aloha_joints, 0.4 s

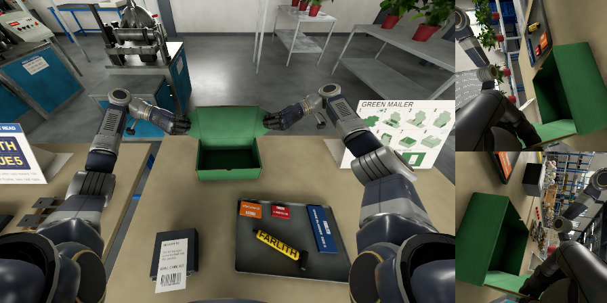R joints 32 76 -64 35 125 -101 -159, 610 -169 953, 44 69 -57, -84 55 2, 0, tips 14 35 123, 21 47 125, 3 52 124, -12 54 121, -28 53 109. L joints 33 64 -40 49 102 -103 -147, 594 174 952, 50 -65 -57, 78 62 -2, 0, tips 14 -35 123, 18 -47 123, 6 -51 126, -12 -55 121, -27 -54 109. Torso joints 520. Base. Head 0 50. Camera 112 0 1377, 64 0 -77, 0 -100 0
[0.581, 1.123, -0.690, 0.851, 1.777, -1.804, -2.572, 0.00, 0.014, -0.035, 0.123, 0.018, -0.047, 0.123, 0.006, -0.051, 0.126, -0.012, -0.055, 0.121, -0.027, -0.054, 0.109, 0.560, 1.332, -1.124, 0.604, 2.182, -1.762, -2.773, 0.00, 0.014, 0.035, 0.123, 0.021, 0.047, 0.125, 0.003, 0.052, 0.124, -0.012, 0.054, 0.121, -0.028, 0.053, 0.109, 0.520, 0.000, 0.000, 0.000, 0.001, 0.872]

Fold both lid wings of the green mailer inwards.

[0.691, 0.975, -0.696, 1.166, 1.714, -1.656, -2.353, 0.00, 0.018, -0.062, 0.112, 0.020, -0.035, 0.117, 0.005, -0.039, 0.119, -0.012, -0.055, 0.120, -0.027, -0.054, 0.109, 0.752, 1.225, -1.128, 0.982, 2.133, -1.532, -2.543, 0.00, 0.018, 0.061, 0.112, 0.019, 0.028, 0.115, 0.005, 0.044, 0.120, -0.012, 0.053, 0.120, -0.027, 0.052, 0.108, 0.520, 0.000, 0.000, 0.000, 0.002, 0.871]
